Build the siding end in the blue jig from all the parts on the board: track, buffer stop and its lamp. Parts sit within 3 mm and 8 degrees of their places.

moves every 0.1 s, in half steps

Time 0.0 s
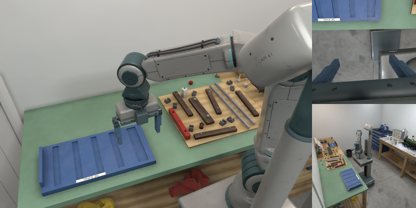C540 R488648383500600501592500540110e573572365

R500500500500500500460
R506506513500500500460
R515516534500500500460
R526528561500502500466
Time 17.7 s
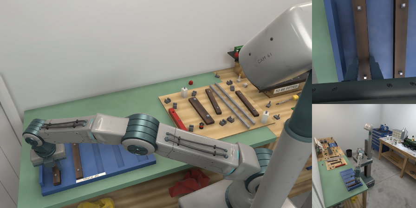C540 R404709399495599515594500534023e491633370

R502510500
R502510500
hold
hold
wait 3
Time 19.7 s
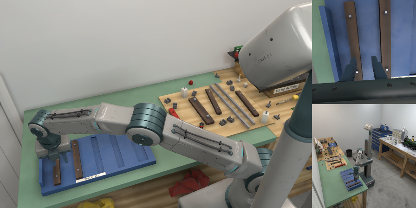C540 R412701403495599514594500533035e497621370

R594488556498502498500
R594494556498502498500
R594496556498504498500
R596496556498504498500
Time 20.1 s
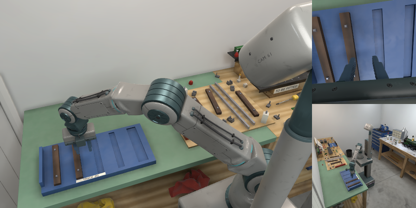C540 R432699415495599512595501531036e508605373

R596498556498504498500
R596498556498504498500
R594498556
R594500556498502498500
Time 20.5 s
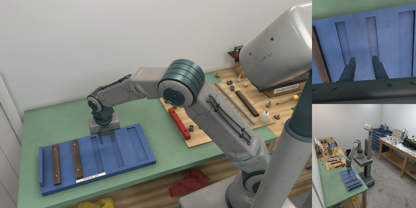C540 R453699427496599511596501529036e519595379

R594500556498504498500
R594500558498504498500
R594500556498504498500
R594500556498504498500
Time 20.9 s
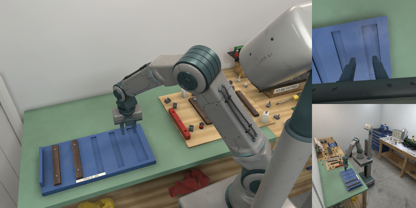C540 R474699440497600509597500526036e529589385

R594500556
R594500556498502498500
R594498556498504498500e530490524
R594500558498504498500
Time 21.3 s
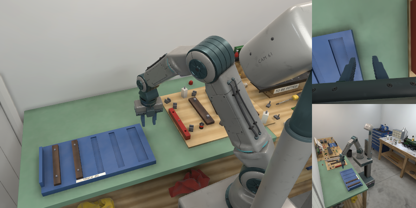C540 R495699452498600507597500524036e537586391

R594500556498504498500
R594500558
R594500556498504498500
R594500556
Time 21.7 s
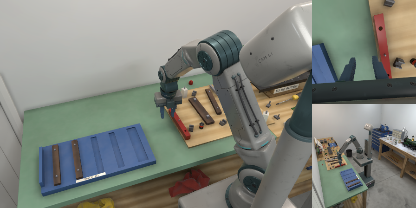C540 R516699464499600505598500521036e544585397

R594500556498504500500
R594500558
R594500558500504498500
R592500556498504498500
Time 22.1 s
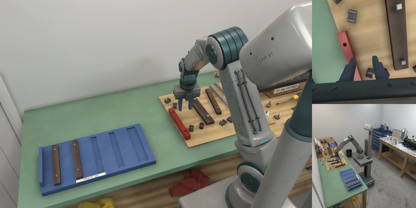C540 R537699477500600504598499519036e551586405

R592500556
R594504558498502498500
R594504556498504498500
R594504556
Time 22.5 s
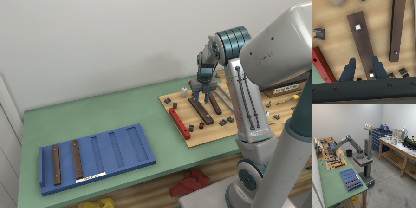C540 R558700489501600502599499516036e557590415

R592506554500504500500
R574510545
R549512531e511522531
R525508514500500498500
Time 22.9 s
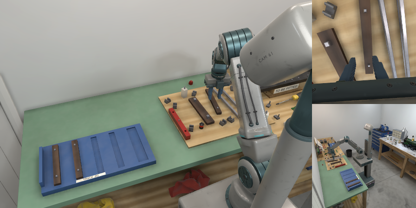C540 R574702498501600501599499515036e563595424

hold
R500500500
hold
R500504500
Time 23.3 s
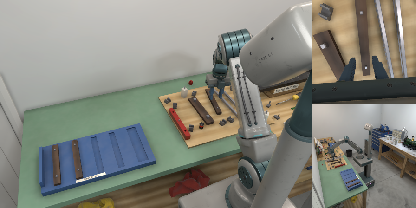C540 R575702499501600501599498515036e562596425

R504522497
R506542497500502500500
R506544499
R502534500
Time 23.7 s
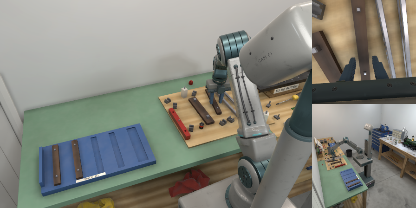C540 R576710499501600501599498514036e562598427

R500522498
R500512500
R500506500
hold
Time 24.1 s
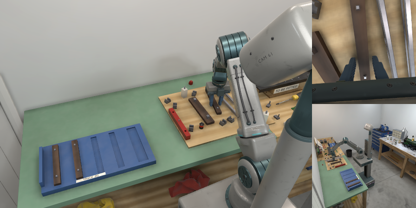C540 R576713499501600501599498514036e562600429

hold
R500498500500500500464
hold
hold
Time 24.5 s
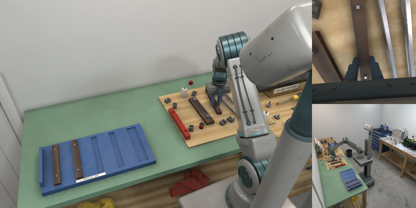C540 R576712498501600501599498514023e562600429

R500500500
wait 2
R493476495
R482452487500498500500
R457442470
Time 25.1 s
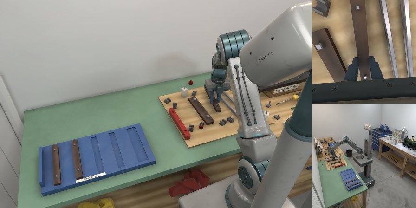C540 R573706497501600501599498515023e562597426

R432446456498496500500
R419458446498496500500
R414470443500496500500
R412482441500496500500
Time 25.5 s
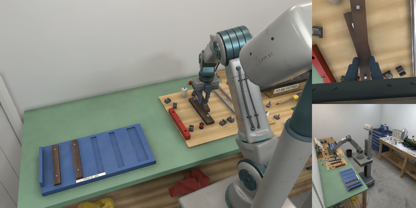C540 R555698485501600501598499517023e557589413

R410488441500496500500
R408494440500496500500
R410496439500496500500
R410498439500496500500
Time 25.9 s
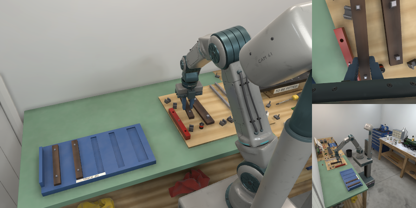C540 R537696474501600502598498520023e552585403

R410498441498496502500
R410500441498496502500e470498466
R410500439500496500500
R408500440500496500500
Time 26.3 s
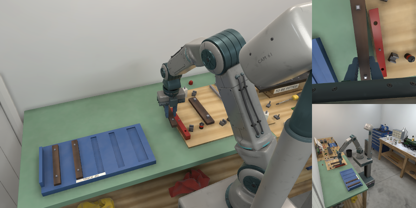C540 R514696459501600501597499523023e545584395

R410498441500496500500
R412500441500496500500
R410500439500496502500
R408500440500496502500
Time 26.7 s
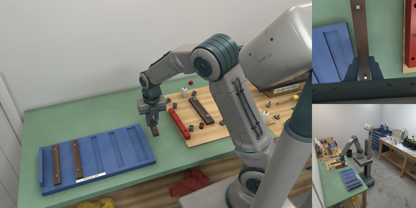C540 R494696446500600502597499526023e539585390

R410498441500496500500
R410500441500496500500
R410500441498496502500
R410502441498496502500
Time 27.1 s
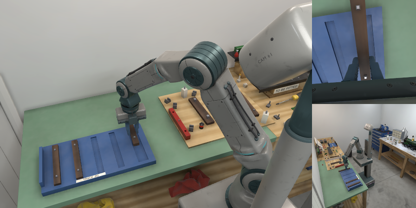C540 R474696433500600501596500529023e531588385

R410504439500496500500
R408508440500496500500
R410510441500496502500e449532474
R412518443500496502500
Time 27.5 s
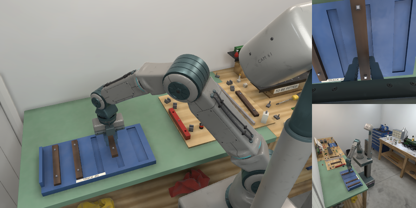C540 R454698420500600501595500532023e521594380

R417528446500496500500
R439536461500496500500
R464536477
R486522490
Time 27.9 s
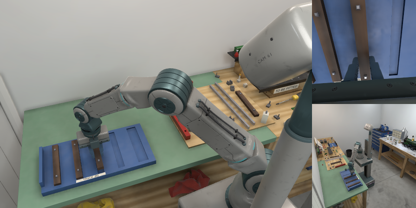C540 R442706412500600501594500534023e511602377

hold
hold
hold
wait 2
R500508502502500500500
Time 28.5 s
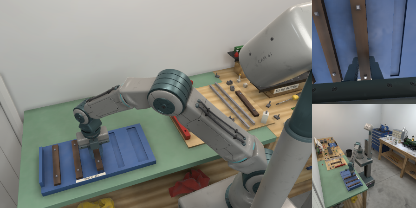C540 R442706412500600501594500534023e511603377

R500516502502502498500
R502518500
R500514500
R500512500
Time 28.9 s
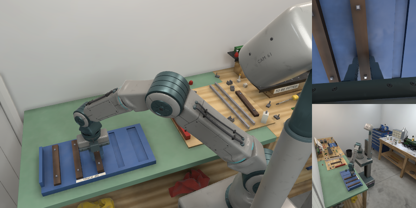C540 R442710412501600502594499533023e509605377

R500510500
hold
hold
hold
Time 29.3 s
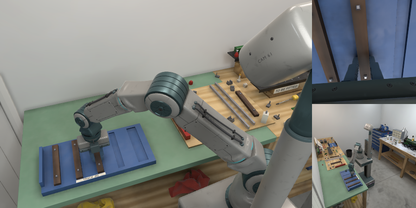C540 R442711412501600502594499533023e509605378

R500502500502500500510
hold
hold
hold
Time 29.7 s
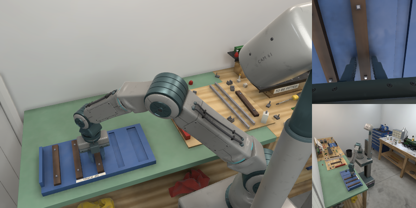C540 R442711412501600502594498533033e509605377

hold
hold
R500474500
R507450503
R536446521
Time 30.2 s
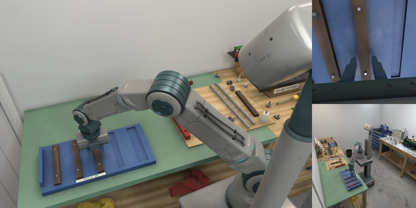C540 R442706413501600502594499533033e511603377

R565456538
R583472550
R591486553498500500519
R594494554
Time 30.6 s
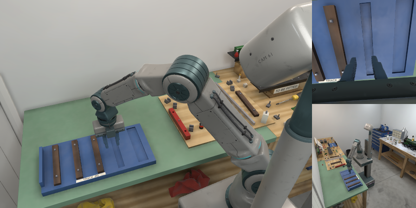C540 R459699422500600502594499533044e522593381

R594496556
R594498556
R596500556
R596500556
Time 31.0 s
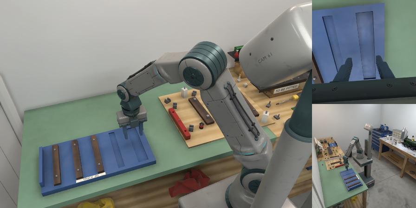C540 R477699433500600502594499533052e532587386

R594498556500498500500
R594500556
R594500556
R592500554
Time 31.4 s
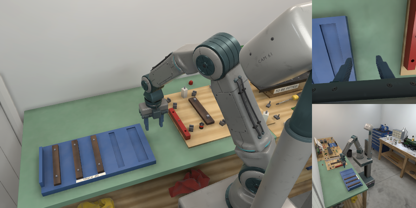C540 R501699447500600501594499534052e542584391

R594500554
R594500556e525498520
R594500556
R592500554
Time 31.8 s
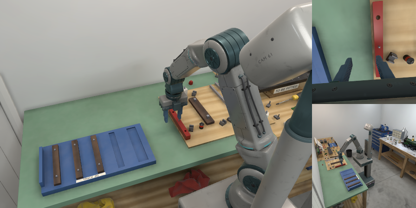C540 R522699459501600501594499534052e548583396

R594500556
R594502556
R592502556
R592504556
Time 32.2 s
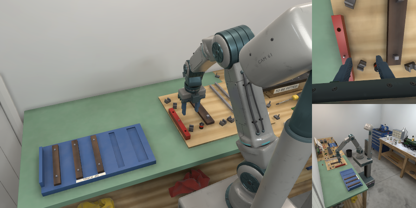C540 R542699471501600501594499534052e554584403

R589508553
R572512543
R551512528
R526508514500498498500
